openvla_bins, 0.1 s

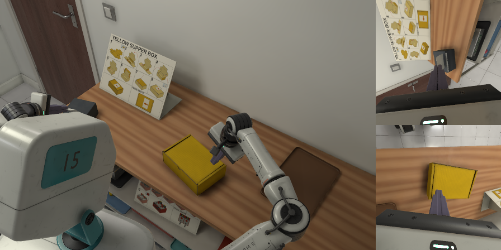R 96 125 1194, -20 49 85, -61 -74 28, 0. L -489 -64 1324, 25 -11 96, -19 97 16, 0. Base. Camera 1064, 0 -69 -72

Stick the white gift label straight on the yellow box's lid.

128 128 128 128 128 128 0 145 132 121 128 132 132 0 128 128 128
